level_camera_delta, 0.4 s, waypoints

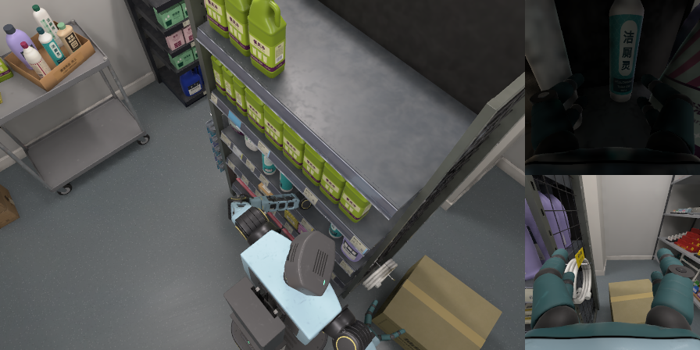R 423 1549 219, 77 0 64, 64 0 -77, 112, tips 19 -67 131, 19 67 130, -19 67 130, -19 -67 131. L 336 1558 800, 92 0 39, 39 0 -92, 75, tips 18 46 130, 19 -45 131, -19 -46 131, -19 46 131. Base. Camera 1655, -3 88 48, 100 3 0

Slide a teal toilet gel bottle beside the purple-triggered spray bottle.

R500500500t500499500i500500500r500500500 L524501502500517501501t500500500i500500500m500500500r500500500 B500500500
